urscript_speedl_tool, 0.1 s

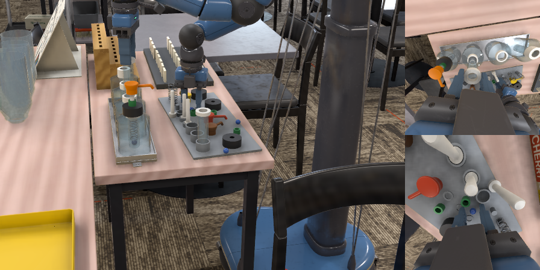R -30 672 1619, 0 100 0, -99 0 14, 33. L -197 459 1447, 0 100 0, 12 0 99, 39. Base. Camera 697, 0 43 90, 100 -1 0

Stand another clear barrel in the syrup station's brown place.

speedl(in_tool([0.000, 0.000, 0.000, 0.00, 0.00, 0.00]), a=5) # right
rq_move(166) # right
speedl(in_tool([0.002, -0.001, 0.046, 0.00, 0.00, 0.00]), a=5) # left
rq_move(157) # left
set_base([0.000, 0.000, 0.00])
